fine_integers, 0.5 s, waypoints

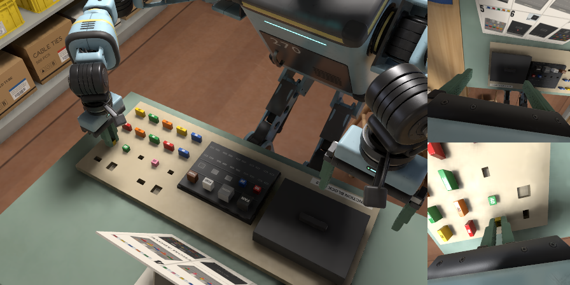R 586 -282 35, 0 0 -100, 99 12 0, 12. L 555 332 285, 0 0 -100, 0 -100 0, 110. Camera 941 368 819, -49 -42 -76, -61 79 -3
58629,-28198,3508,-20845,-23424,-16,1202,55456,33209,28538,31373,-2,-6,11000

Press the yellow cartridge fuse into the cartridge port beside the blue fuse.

58374,-27332,7549,-20847,-23428,-31,0,55464,33210,28543,31372,-2,-5,11000
